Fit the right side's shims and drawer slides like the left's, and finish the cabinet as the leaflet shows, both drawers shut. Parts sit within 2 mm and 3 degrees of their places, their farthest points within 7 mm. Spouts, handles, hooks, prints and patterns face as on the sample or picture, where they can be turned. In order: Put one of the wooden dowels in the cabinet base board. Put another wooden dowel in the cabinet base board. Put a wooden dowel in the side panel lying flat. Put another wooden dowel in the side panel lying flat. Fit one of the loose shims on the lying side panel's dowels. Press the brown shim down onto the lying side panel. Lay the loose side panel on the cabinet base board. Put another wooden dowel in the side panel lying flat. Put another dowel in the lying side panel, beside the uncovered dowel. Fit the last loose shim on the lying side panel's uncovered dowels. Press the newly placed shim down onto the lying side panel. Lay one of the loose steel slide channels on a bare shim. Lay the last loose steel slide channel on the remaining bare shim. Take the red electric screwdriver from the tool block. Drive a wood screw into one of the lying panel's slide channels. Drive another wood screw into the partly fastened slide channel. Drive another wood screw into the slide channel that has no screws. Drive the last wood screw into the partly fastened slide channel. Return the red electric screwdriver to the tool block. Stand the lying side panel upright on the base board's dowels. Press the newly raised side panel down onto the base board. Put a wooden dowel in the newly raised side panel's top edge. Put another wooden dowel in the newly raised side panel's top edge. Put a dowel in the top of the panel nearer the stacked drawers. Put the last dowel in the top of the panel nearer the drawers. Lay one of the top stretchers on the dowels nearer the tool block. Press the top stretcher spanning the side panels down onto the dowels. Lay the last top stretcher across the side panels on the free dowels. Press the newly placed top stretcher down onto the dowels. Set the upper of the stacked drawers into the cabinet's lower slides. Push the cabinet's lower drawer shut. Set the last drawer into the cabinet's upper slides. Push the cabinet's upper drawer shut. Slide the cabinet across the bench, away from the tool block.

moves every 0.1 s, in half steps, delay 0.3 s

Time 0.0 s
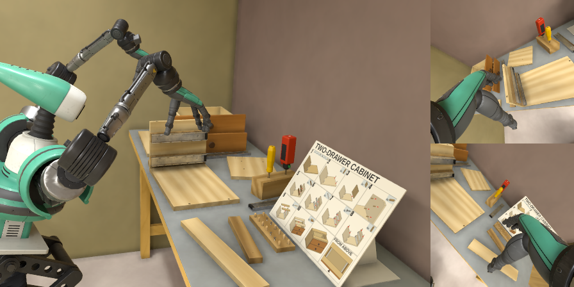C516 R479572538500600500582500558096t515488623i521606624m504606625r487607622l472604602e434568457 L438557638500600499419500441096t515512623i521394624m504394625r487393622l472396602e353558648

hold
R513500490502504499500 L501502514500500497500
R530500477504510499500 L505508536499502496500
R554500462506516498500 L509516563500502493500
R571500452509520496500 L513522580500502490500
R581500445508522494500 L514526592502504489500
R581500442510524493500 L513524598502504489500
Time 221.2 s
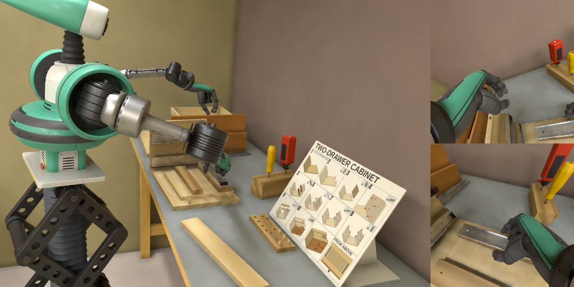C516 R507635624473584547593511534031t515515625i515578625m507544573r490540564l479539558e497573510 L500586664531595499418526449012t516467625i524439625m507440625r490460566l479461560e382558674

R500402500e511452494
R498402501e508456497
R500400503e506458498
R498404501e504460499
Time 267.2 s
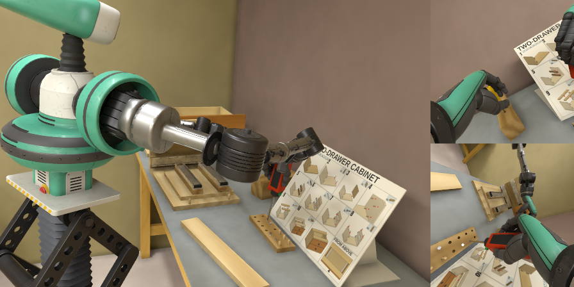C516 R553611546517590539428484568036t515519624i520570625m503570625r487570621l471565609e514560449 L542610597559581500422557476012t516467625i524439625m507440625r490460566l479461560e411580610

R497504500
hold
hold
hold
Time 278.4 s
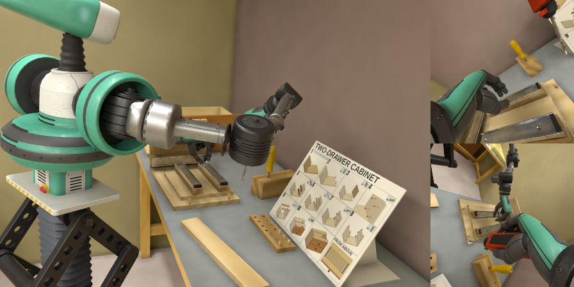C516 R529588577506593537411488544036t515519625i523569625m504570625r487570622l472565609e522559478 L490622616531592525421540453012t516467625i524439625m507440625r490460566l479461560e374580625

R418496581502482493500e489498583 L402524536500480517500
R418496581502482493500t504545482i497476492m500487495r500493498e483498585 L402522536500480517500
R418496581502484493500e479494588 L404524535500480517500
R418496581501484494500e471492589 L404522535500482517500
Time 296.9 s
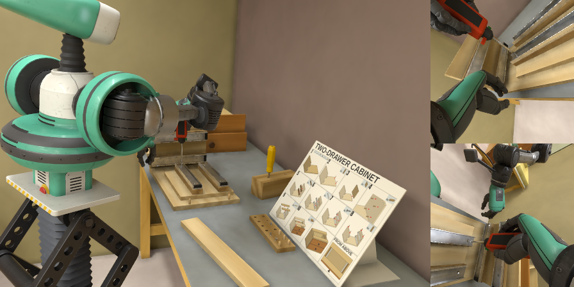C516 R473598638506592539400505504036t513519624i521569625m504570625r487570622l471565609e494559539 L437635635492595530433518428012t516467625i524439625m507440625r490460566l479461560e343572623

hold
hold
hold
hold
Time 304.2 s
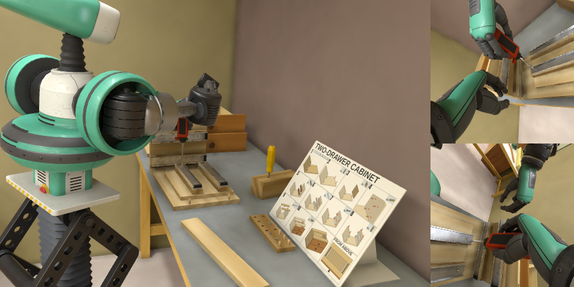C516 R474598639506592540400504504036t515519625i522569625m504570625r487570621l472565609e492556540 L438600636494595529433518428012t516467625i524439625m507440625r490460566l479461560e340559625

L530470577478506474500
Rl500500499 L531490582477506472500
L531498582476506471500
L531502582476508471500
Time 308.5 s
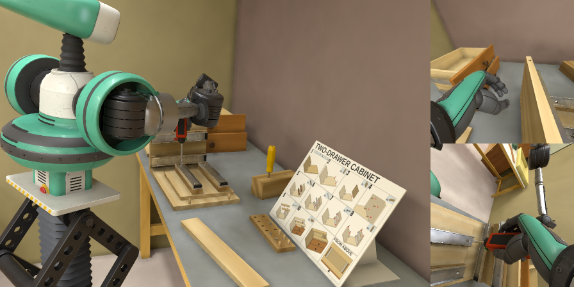C516 R472598638506592539400504504036t514519625i522569625m504570625r488570622l471565609e494557539 L461614688552580471433518428012t516467625i524439625m507440625r490460566l479461560e359575626

hold
hold
R500500500l501498500
R498502501
hold
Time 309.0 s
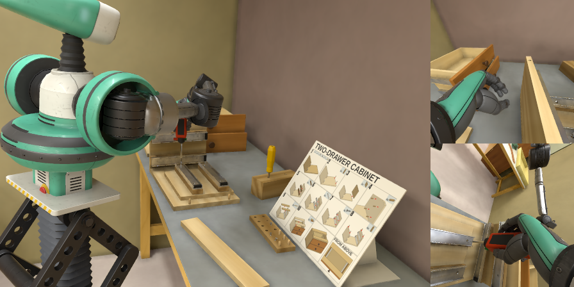C516 R472598638506592539400504504036t514519625i522569625m504570625r488570622l471565608e494557539 L461614688552580471433518428012t516467625i524439625m507440625r490460566l479461560e359575626

hold
hold
R502498499
R502500499
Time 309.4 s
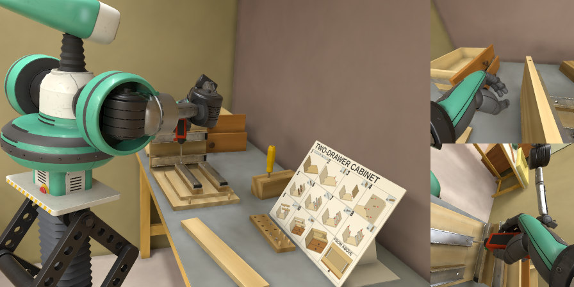C516 R472599639506592539400505504036t514519625i522569625m504570625r488570622l471564609e493557540 L461614688552580471433518428012t516467625i524439625m507440625r490460566l479461560e359575626

hold
hold
R500498500t503544482l501499500 L500498500
R500496500
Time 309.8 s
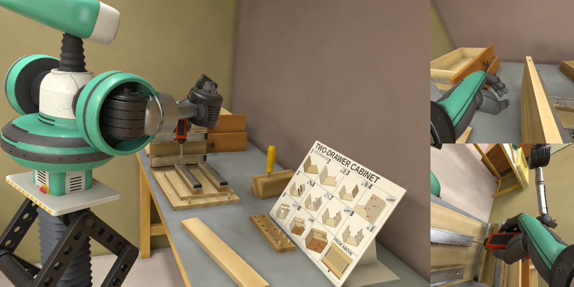C516 R472599638506592540400504504036t514519625i522569625m504570625r488570622l471564609e493557540 L461614688552580471433518428012t516467625i524439625m507440625r490460566l479461560e359575626

hold
hold
R496496501
R492496503
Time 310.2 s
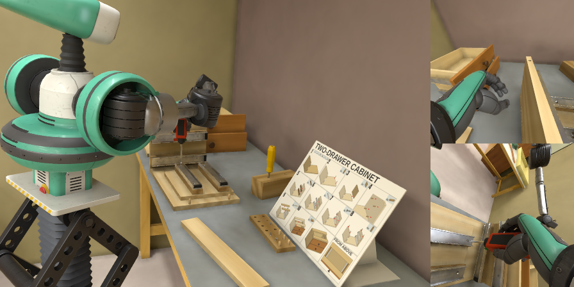C516 R472599639506592539400505504036t515519624i522569625m504570625r488570622l472565609e493557540 L461614688552580471433518428012t516467625i524439625m507440625r490460566l479461560e359575626

hold
hold
hold
R500496500
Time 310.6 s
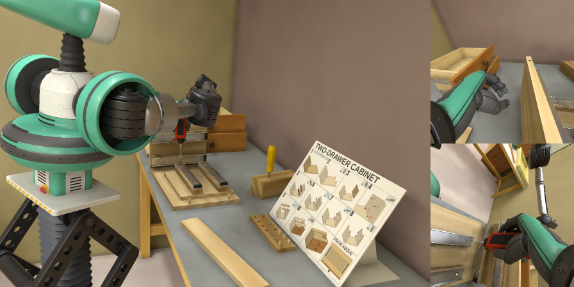C516 R471599639506592539400505504036t515519624i522569625m504570625r488570622l471565609e492557540 L461614688552580471433518428012t516467625i524439625m507440625r490460566l479461560e359575626

R498496501
hold
R497498500
Rt504544483i498475491
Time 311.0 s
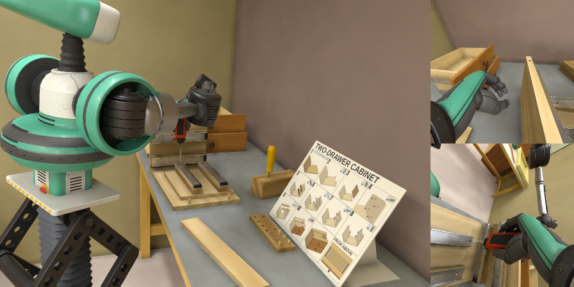C516 R471599639506592539400504504036t515519624i522569625m504570625r488570622l471565609e492557541 L461614688552580471433518428012t516467625i524439625m507440625r490460566l479461560e359575626

hold
hold
R500498497
R503498498
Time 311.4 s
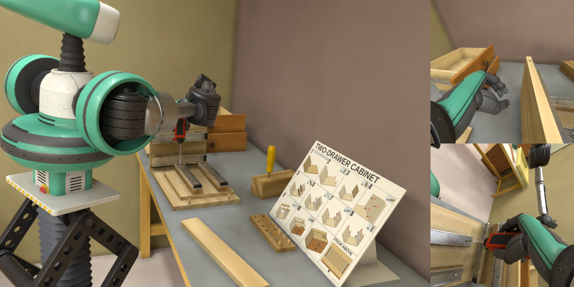C516 R471599640506592539400505504036t515519625i521569625m504570625r488570622l471564609e492557541 L461614688552580471433518428012t516467625i524439625m507440625r490460566l479461560e359575626

R503498498
hold
hold
R503500498
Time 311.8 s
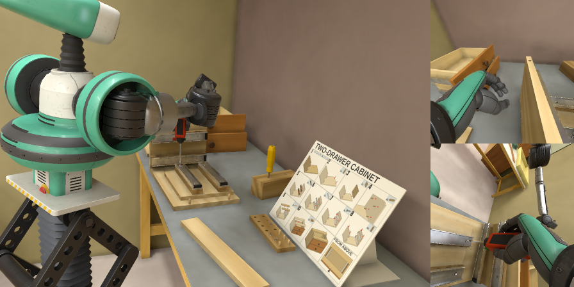C516 R472599639506592540400505504036t516519625i520570625m504570625r488570621l471564609e492557540 L461614688552580471433518428012t516467625i524439625m507440625r490460566l479461560e359575626

R505500496
R505500496
hold
Rt502544482
hold
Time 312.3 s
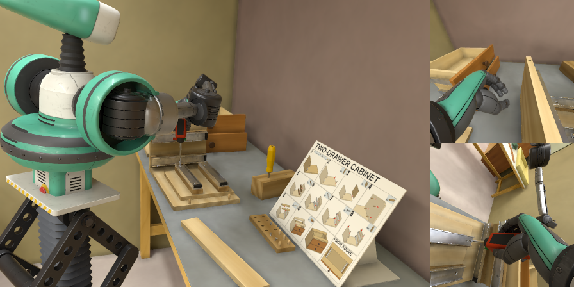C516 R472599639506592540400504504036t516519625i520570625m504570625r488569621l472564609e493557540 L461614688552580471433518428012t516467625i524439625m507440625r490460566l479461560e359575626

hold
R500498500
R500496500
hold
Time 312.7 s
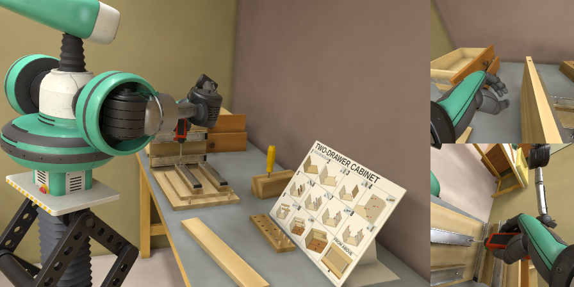C516 R472599639506592540400504504036t516519625i520570625m504570625r488569621l471564609e493557540 L461614688552580471433518428012t516467625i524439625m507440625r490460566l479461560e359575626

hold
R502496496
R504496492
Rt501544483
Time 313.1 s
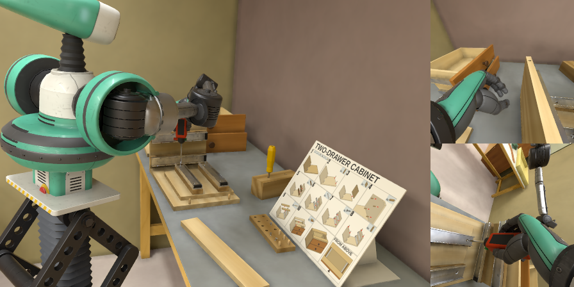C516 R472599639506592539400504504036t516519625i520570625m504570625r488569621l471564609e493557540 L461614688552580471433518428012t516467625i524439625m507440625r490460566l479461560e359575626

R500496497
hold
hold
hold
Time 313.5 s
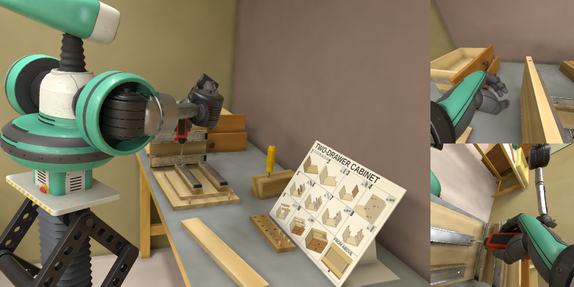C516 R473599638506592539400505504036t515519625i520570625m504570625r488569621l471564609e494557539 L461614688552580471433518428012t516467625i524439625m507440625r490460566l479461560e359575626

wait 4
R498496501
R496496501
R496496501
R497498500
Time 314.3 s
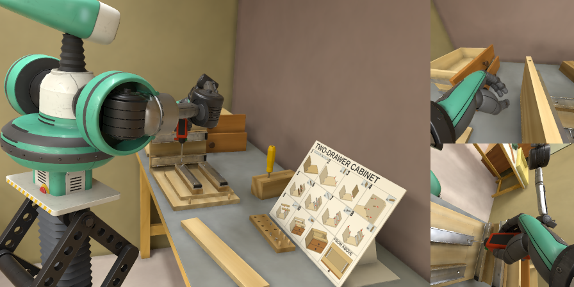C516 R473598638506592539400504504036t515519625i520570625m504570625r488569621l471564609e494557539 L461614688552580471433518428012t516467625i524439625m507440625r490460566l479461560e359575626

hold
hold
R500500500
R498502501
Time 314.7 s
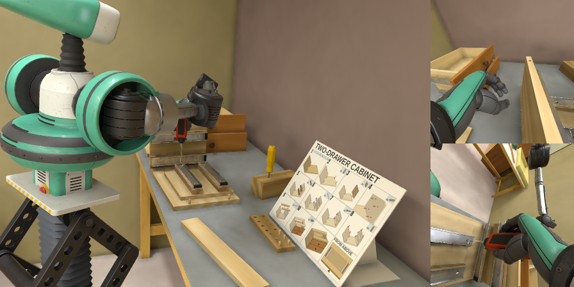C516 R472598638506592539400505504036t515519625i520570625m504570625r488569621l471564609e493557540 L461614688552580471433518428012t516467625i524439625m507440625r490460566l479461560e359575626

hold
hold
hold
R497500500
R496502501
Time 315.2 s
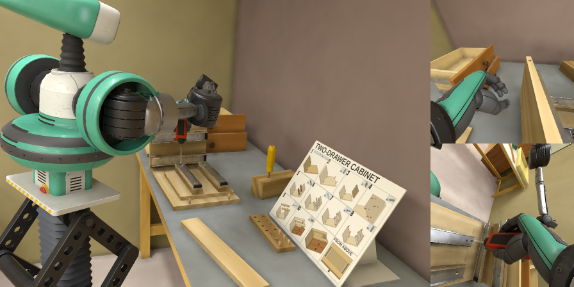C516 R472599639506592539400505504036t515519625i520570625m504570625r488569621l471564609e493557540 L461614688552580471433518428012t516467625i524439625m507440625r490460566l479461560e359575626

hold
R498498501
Rt500544483l501500500
hold
hold
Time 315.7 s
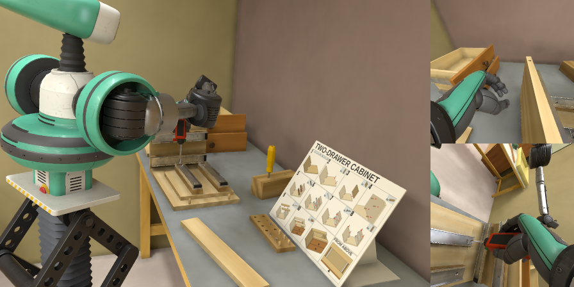C516 R472600639506592539400505504036t515519625i520570625m504570625r488569621l471564609e492557540 L461614688552580471433518428012t516467625i524439625m507440625r490460566l479461560e359575626

R499498498
R497498500
hold
hold
hold
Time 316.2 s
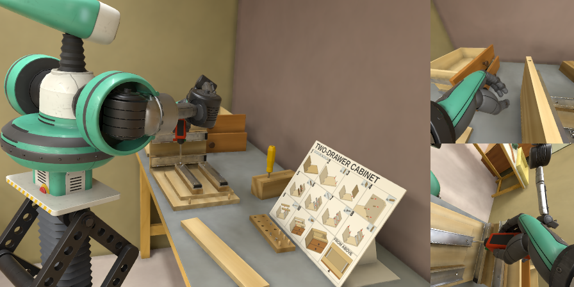C516 R471600639506592539400505504036t514519625i520569625m504570625r488570622l471565609e492557540 L461614688552580471433518428012t516467625i524439625m507440625r490460566l479461560e359575626

R499498498
R497500500
hold
hold
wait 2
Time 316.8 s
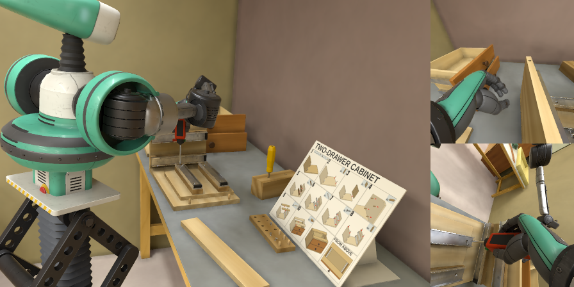C516 R471600640506592539400505504036t514519625i520569625m504570625r488570622l471565609e492558541 L461614688552580471433518428012t516467625i524439625m507440625r490460566l479461560e359575626

hold
hold
R500498497
R500500497
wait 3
R500498500
hold
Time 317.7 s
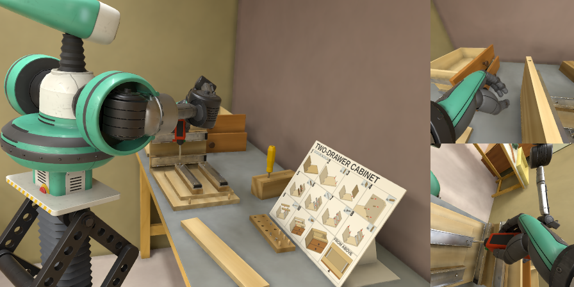C516 R471601639506592539400505504036t514519625i520569625m504570625r488570622l471565609e492558540 L461614688552580471433518428012t516467625i524439625m507440625r490460566l479461560e359575626

hold
hold
hold
R497498500
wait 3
R502498499
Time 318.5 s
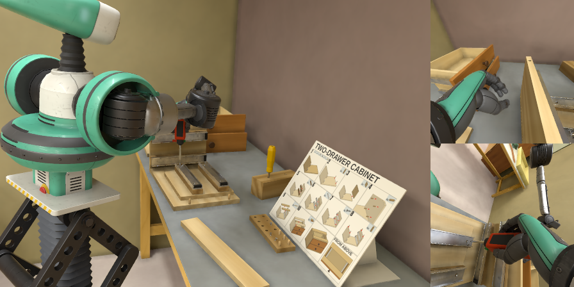C516 R471601640506592539400505504036t514519625i520569625m504570625r488570622l471565609e492558541 L461614688552580471433518428012t516467625i524439625m507440625r490460566l479461560e359575626

hold
R500498497
hold
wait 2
R500498500
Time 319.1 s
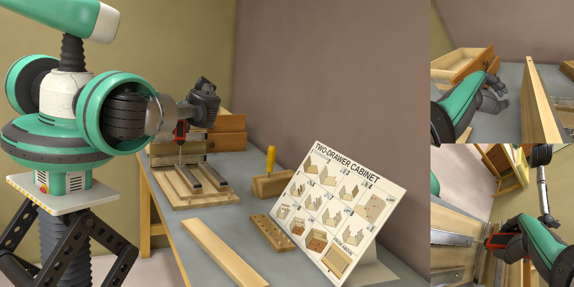C516 R471601639506592539400504504036t514519625i520569625m504570625r488570622l471565609e492558540 L461614688552580471433518428012t516467625i524439625m507440625r490460566l479461560e359575626

R500500500t502544483m501487496l500499500
hold
R499498498
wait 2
R499488498
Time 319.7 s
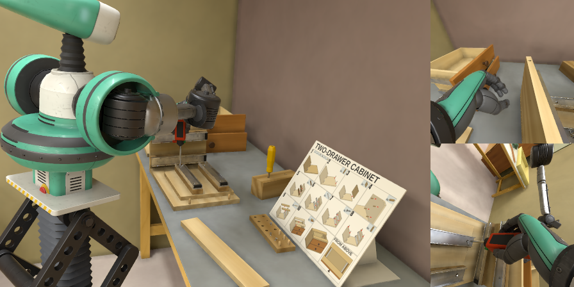C516 R471601640506592539400505504036t514519625i520569625m504570625r488570622l471564609e492558541 L461614688552580471433518428012t516467625i524439625m507440625r490460566l479461560e359575626

R499478498
R500472500e501480502
R502474499l501500500
R500482500
R499492498
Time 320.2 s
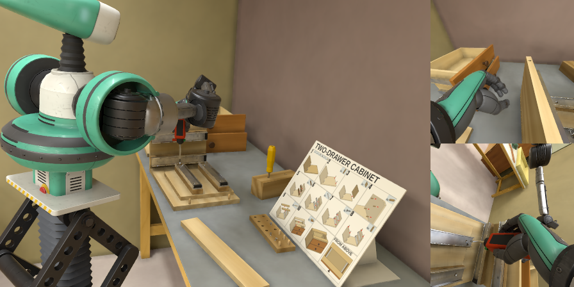C516 R471599640506592539400505504036t514519625i520569625m504570625r488570622l471564609e492556541 L461614688552580471433518428012t516467625i524439625m507440625r490460566l479461560e359575626

hold
hold
R500472500 L499478498
R500448500e498470501 L499456498
R499434498e498458504 L499432498
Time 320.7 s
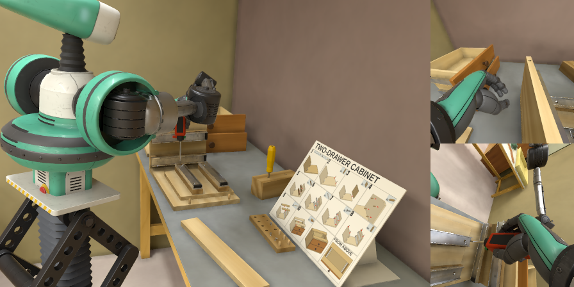C516 R471597640506592539400505504036t514519625i520569625m504570625r488570622l471565609e492555541 L461614688552580471433518428012t516467625i524439625m507440625r490460566l479461560e359575626

R498442497e497462502 L499422498e490464510
R499462498 L499410498
L499406498
R502496499 L499408498
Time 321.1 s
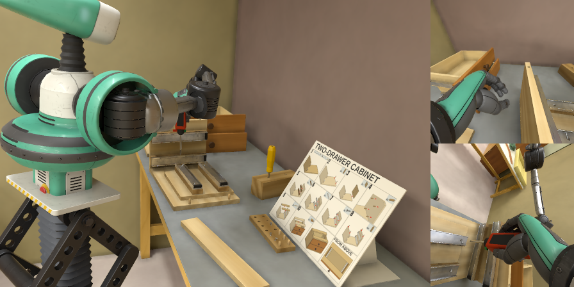C516 R471587640506592540400504504036t514519625i520569625m504570625r488570622l471565609e492548541 L461604688553580471433518428012t516467625i524439625m507440625r490460566l479461560e357570628

L502416499
L500428500
L499444498
L499466498
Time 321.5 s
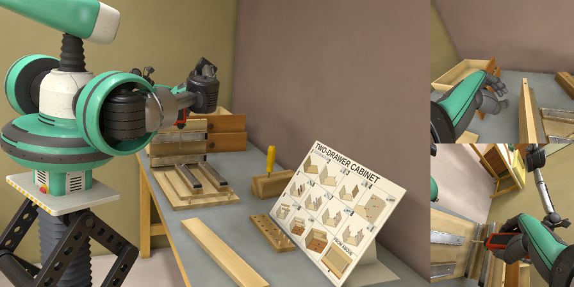C516 R471584640506592540400504504036t514519625i520569625m504570625r488570622l471565609e491547541 L461586687552580471433518428012t516467625i524439625m507440625r490460566l479461560e357564629

hold
hold
Rt503544483l502499499
hold
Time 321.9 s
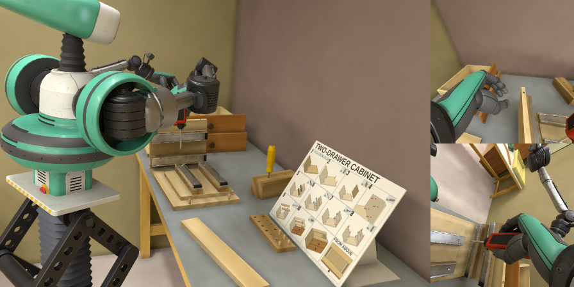C516 R471584640506592540400504504036t514519625i520569625m504570625r488570622l471565609e491547541 L461576687552580471433518428012t516467625i524439625m507440625r490460566l479461560e358561629

hold
Rl501498500 B499498496
B495494485
B490487469
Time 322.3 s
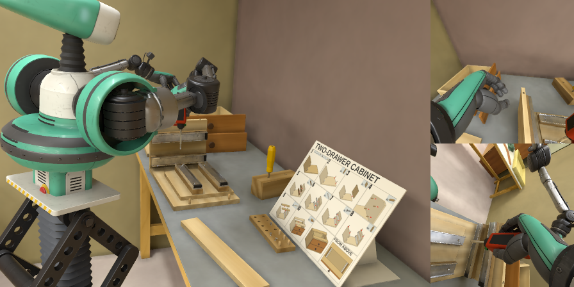C516 R471584640506592540400504504036t515519625i520570625m504570625r488570622l472565609e491547541 L461576687552580471433518428012t516467625i524439625m507440625r490460566l479461560e358561629

B485481454
B481476441
B477473432
B475471427
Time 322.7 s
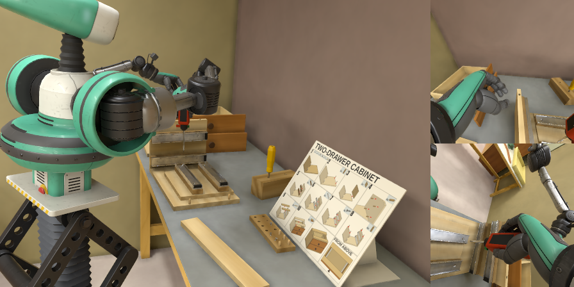C516 R479585633508592539401505510036t515519625i520570625m504570625r488570622l471564609e494547529 L471577681551580467429517432012t516467625i524439625m507440625r490460566l479461560e368561627

B476471428
B478473432
B480476440
B484480451
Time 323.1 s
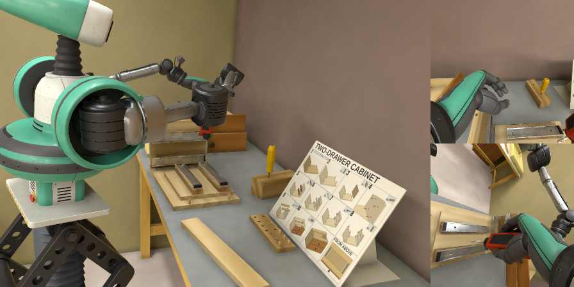C516 R502584599516592537405504529036t515519625i520570625m504570625r488570622l471564609e496547495 L504576648543580458417517447012t516467625i524439625m507440625r490460566l479461560e392561617

B489486466
B495493482
hold
hold
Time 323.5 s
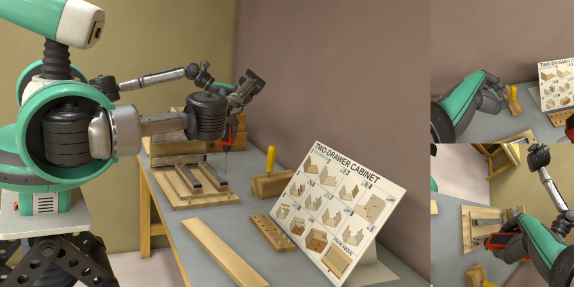C516 R515584570521592534411504544036t515519625i520570625m504570625r488570622l471564609e494548471 L526576618536580452409518461012t516467625i524439625m507440625r490460566l479461560e408561607

hold
hold
hold
hold
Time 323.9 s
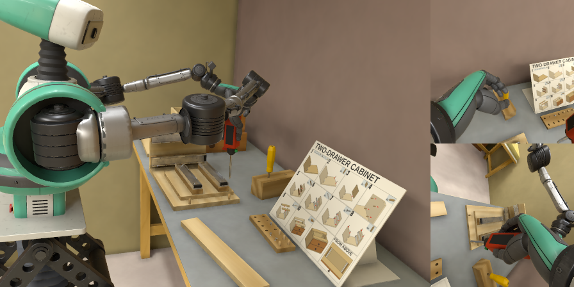C516 R516584568522592533411504546036t515519625i520570625m504570625r488570622l471564609e493548470 L528576616535580451409517463012t516467625i524439625m507440625r490460566l479461560e409561606

hold
hold
hold
hold
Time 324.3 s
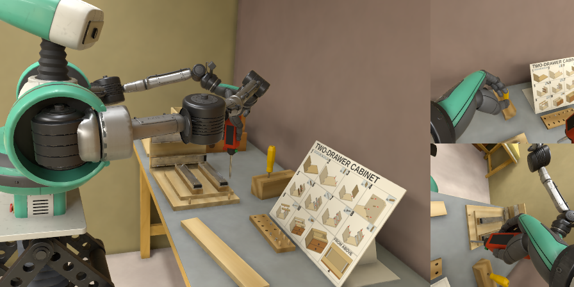C516 R517584567522592534411504546036t515519625i520570625m504570625r488570622l471564609e493547470 L528576615535580451409518463012t516467625i524439625m507440625r490460566l479461560e409561606

R499478498498508504500
R496462495497516510500
R485458484498524514500
R473470470499528516500
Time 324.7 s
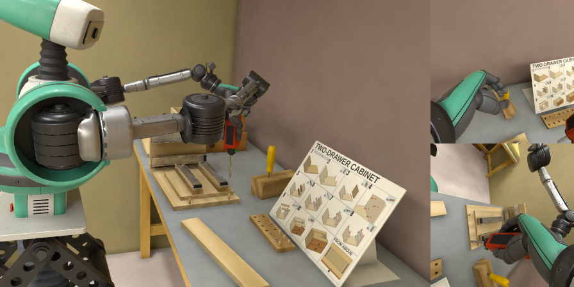C516 R517583567522592532412504548036t515519625i520570625m504570625r488570622l471564609e493547470 L528576615535580451409518463012t516467625i524439625m507440625r490460566l479461560e409561606

R461478457498530517500
R455486449499530518500e530492410
R449492445500532520500
R447494445500532520500
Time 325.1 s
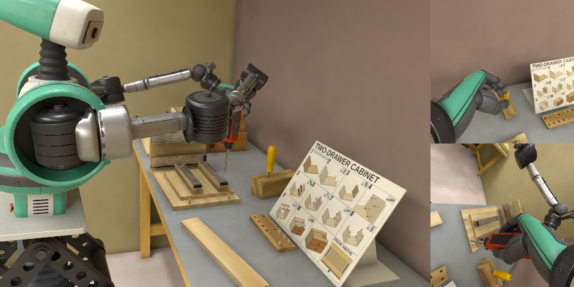C516 R511577562517595527423496563036t515519625i520569625m504570625r488570622l471564609e498545459 L528576615535580451409518463012t516467625i524439625m507440625r490460566l479461560e409561606

R445496446502530519500
R449496448502530519500
R456498458503530520500e501488432
R464496472504530519500e498482447
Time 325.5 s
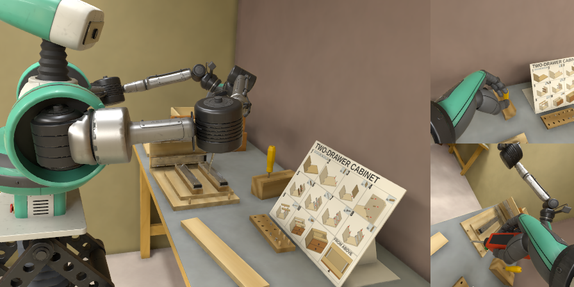C516 R502576553511596524438488578036t515519625i520569625m504570625r488570622l471564609e502544441 L528576615535580451409518463012t516467625i524439625m507440625r490460566l479461560e409561606

R473498490506530518500e496482465
R480496507506530518500
R495498526507530520500
R505498541509530518500
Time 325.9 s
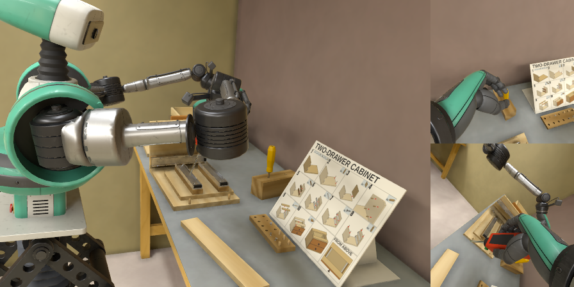C516 R493577545504597526459478589036t515519625i520569625m504570625r488570622l471564609e502541429 L528576615535580451409518463012t516467625i524439625m507440625r490460566l479461560e409561606

R512500556509532516500
R517498567511532514500
R520498570511530514500e494476552
R523500570511530514500e491474554
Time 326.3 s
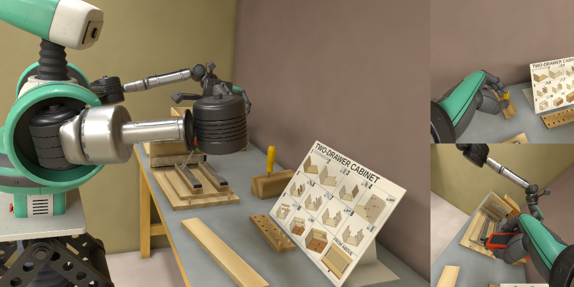C516 R493577552498595531483469593036t515519625i520569625m504570625r488570622l471564609e502539432 L528576615535580451409518463012t516467625i524439625m507440625r490460566l479461560e409561606

R523500570512532513500
R521502572514532512500
R521496572516532511500
R521498572516532511500
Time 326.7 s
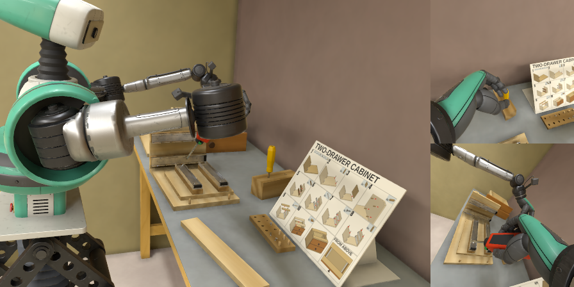C516 R498578568496592540511461591036t515519625i520569625m504570625r488570622l471564609e500534444 L528576615535580451409517463012t516467625i524439625m507440625r490460566l479461560e409561606

R523500570517534510500
R523502568517534510500
R520508560519534508500
R517518552518532507500e481578549
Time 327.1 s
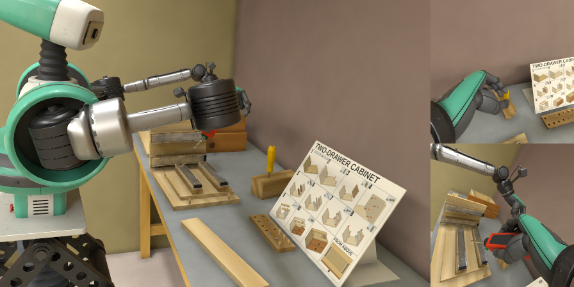C516 R503578584499586550533453582036t515519625i520569625m504570625r488570622l471564609e499541455 L528576615535580451409518463012t516467625i524439625m507440625r490460566l479461560e409561606

R514530542519534506500e477580542
R511540532519534506500e473582538
R506554518518534504500e470588527
R504564509520534503500e466588525
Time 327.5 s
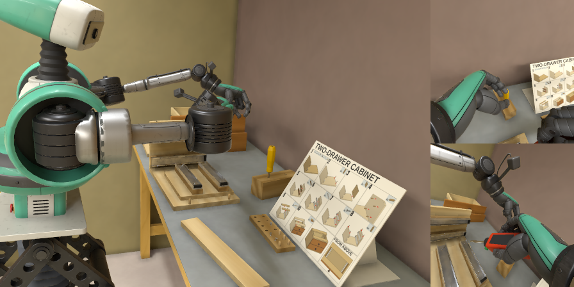C516 R506580594505581559551447568036t515519625i520569625m504570625r488570622l471564609e495556465 L528576615535580451409518463012t516467625i524439625m507440625r490460566l479461560e409561606

R502570503520534503500e461584521
R497574500518532501500e457576519
R496564498516528501500e459560518
R496550498512520499500e465544516
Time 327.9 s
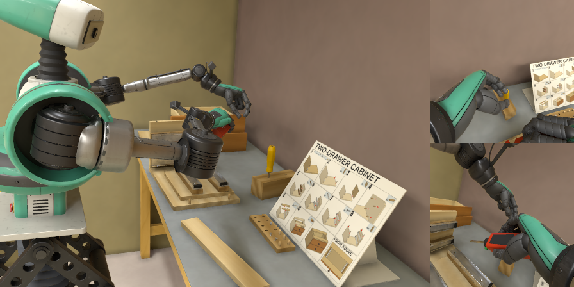C516 R508592599518572567566440546036t515519625i520569625m504570625r488570622l471564609e489574470 L528576615535580451409518463012t516467625i524439625m507440625r490460566l479461560e409561606

R496526498507512500500e480522510
hold
hold
R502498499
